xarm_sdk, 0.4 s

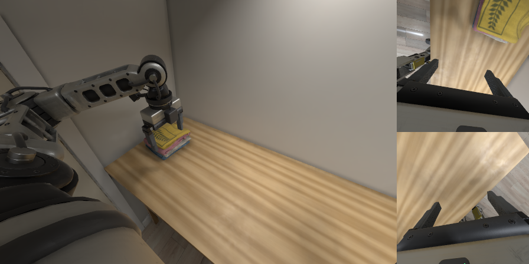R 337 -285 998, 0 0 -100, -62 -78 0, 110. L 342 339 1051, 5 0 -100, 100 1 5, 110. Base. Head 36 39. Camera 110 50 1358, 63 45 -63, 58 -81 0
right.set_servo_cartesian([337.0, -284.6, 998.4, -179.8, 0.1, -38.3])
right.set_gripper_position(850)
left.set_servo_cartesian([342.4, 338.7, 1051.3, 177.0, -0.1, 90.5])
left.set_gripper_position(849)
base.move(0.0, 0.0, 0.0)
head.move(35.5, 39.0)

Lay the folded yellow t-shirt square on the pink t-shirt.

right.set_servo_cartesian([335.9, -284.7, 1001.9, -179.9, 0.1, -38.3])
left.set_servo_cartesian([334.8, 316.0, 1052.6, 179.9, 0.0, 90.9])
left.set_gripper_position(850)
head.move(35.4, 39.0)
